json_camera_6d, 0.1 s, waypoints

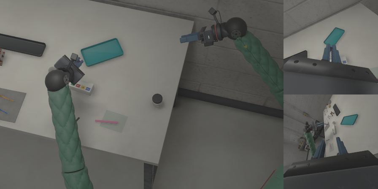R 169 -224 1802, -95 16 28, 22 -32 92, 36. L -258 -136 1836, 27 -42 87, 70 70 12, 7. Camera 1746, 0 -48 -88
{"right": {"position": [0.169, -0.224, 1.802], "rotation": [-0.236, -0.934, -0.269, 0.220, -0.320, 0.921], "gripper": 0.036}, "left": {"position": [-0.258, -0.136, 1.836], "rotation": [0.659, -0.576, -0.483, 0.703, 0.701, 0.122], "gripper": 0.007}}

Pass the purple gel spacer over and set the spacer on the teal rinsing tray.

{"right": {"position": [0.123, -0.218, 1.809], "rotation": [-0.232, -0.968, -0.098, 0.293, -0.166, 0.942], "gripper": 0.036}, "left": {"position": [-0.249, -0.142, 1.827], "rotation": [0.730, -0.498, -0.467, 0.628, 0.759, 0.173], "gripper": 0.000}}
